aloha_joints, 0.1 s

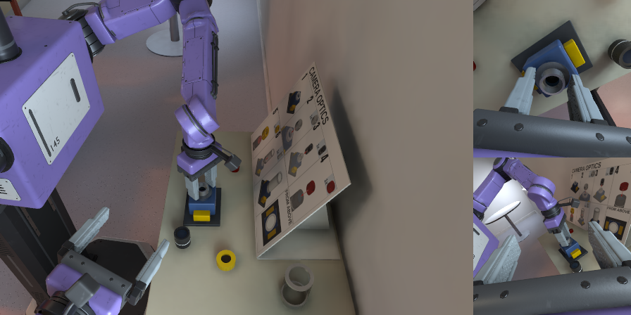R joints 145 126 45 127 122 82 -75, 368 -267 274, 24 97 -7, 93 -25 -26, 94. L joints 113 17 63 107 85 78 24, 414 6 78, 0 0 -100, -58 -82 0, 45. Torso joints 703. Camera 555 -558 749, -8 71 -70, 99 13 3
[1.973, 0.296, 1.098, 1.868, 1.482, 1.353, 0.419, 0.48, 2.539, 2.196, 0.793, 2.218, 2.138, 1.438, -1.305, 1.00, 0.703]

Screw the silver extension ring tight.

[1.974, 0.295, 1.096, 1.867, 1.484, 1.351, 0.341, 0.27, 2.539, 2.196, 0.793, 2.218, 2.138, 1.438, -1.305, 1.00, 0.703]
